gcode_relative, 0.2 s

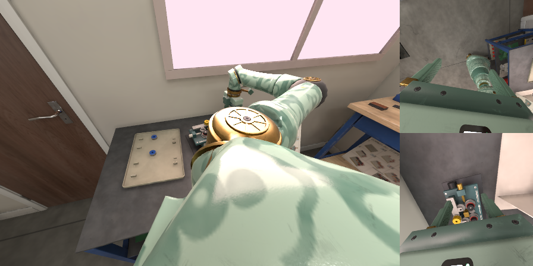R 74 -709 170, 1 0 -100, -60 80 -1, 67. L 466 334 424, 0 0 -100, 0 -100 0, 110. Base. Head -74 42. Camera 68 -81 591, 20 -71 -67, -96 -27 0

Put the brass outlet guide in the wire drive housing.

T1 G91 G1 X-1.5 Y25.8 Z30.4 A0.0 B0.0 C0.0 S107.3
